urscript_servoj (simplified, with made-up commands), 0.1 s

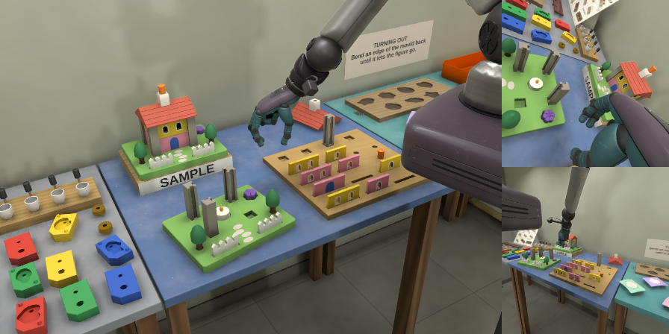R joints 36 63 39 108 24 -4 -88, 533 58 136, 1 0 -100, 75 66 1, 39, tips 15 20 124, 24 74 125, 7 74 125, -10 40 66, -21 39 60. Torso joints 860. Base. Camera -181 748 671, 64 -56 -52, -67 -74 -4
servoj([0.6366, 1.0956, 0.6893, 1.8828, 0.4244, -0.0724, -1.5338])
rq_move(151)
set_thumb([0.015, 0.020, 0.124])
set_index([0.024, 0.074, 0.125])
set_middle([0.007, 0.074, 0.125])
set_ring([-0.010, 0.040, 0.066])
set_little([-0.021, 0.039, 0.060])
set_torso([0.860])
set_base([0.000, 0.000, 0.0000])

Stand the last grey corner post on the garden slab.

servoj([0.7461, 1.1054, 0.6946, 1.8834, 0.4812, -0.1418, -1.5160])
rq_move(150)
set_thumb([0.015, 0.020, 0.125])
set_index([0.024, 0.075, 0.125])
